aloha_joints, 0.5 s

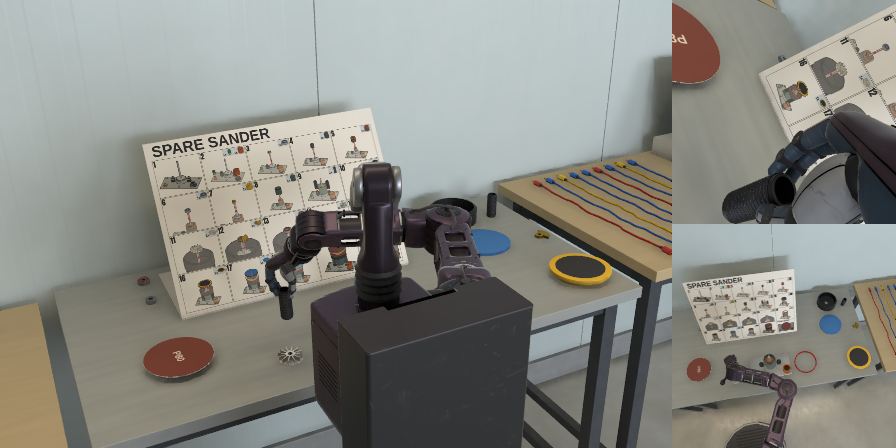R joints 90 32 -88 101 58 -69 45, 560 -38 130, 7 -12 -99, 89 45 1, 20, tips 13 23 104, 20 56 105, 6 57 105, -8 34 48, -18 34 44. Torso joints 612. Base. Camera -820 446 952, 83 -37 -42, -42 -91 -4
[1.563, 0.567, -1.541, 1.771, 1.019, -1.208, 0.782, 0.25, 0.013, 0.023, 0.104, 0.020, 0.056, 0.105, 0.006, 0.057, 0.105, -0.008, 0.034, 0.048, -0.018, 0.034, 0.044, 0.612, 0.000, 0.000, 0.000]

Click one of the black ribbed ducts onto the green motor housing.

[1.578, 0.829, -1.560, 1.832, 1.012, -1.228, 0.840, 0.07, 0.014, 0.042, 0.098, 0.018, 0.045, 0.102, 0.005, 0.047, 0.101, -0.009, 0.035, 0.047, -0.018, 0.035, 0.043, 0.612, 0.000, 0.000, 0.000]
